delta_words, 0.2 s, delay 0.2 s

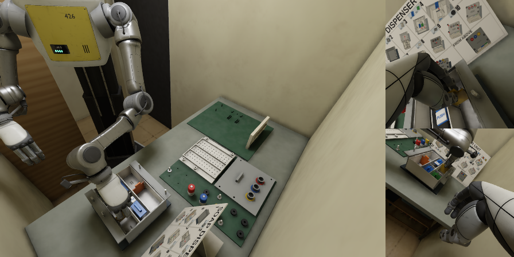R -567 574 437, 7 100 -5, 78 -9 -62, 33, tips 14 26 135, 25 75 135, 6 76 135, -11 76 131. L -210 646 262, 6 100 2, -76 3 65, 1, tips 17 -41 134, 26 -58 135, 7 -59 135, -11 -46 60. Base. Camera 752, 4 67 74, 100 -6 0

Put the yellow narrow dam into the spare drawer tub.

R right 0 open 1t500500500i500500500m500500500r500500500 L down 17 away 1 tipaway 0 close 1t496479492i498510496m499508496r500500500 B500500500
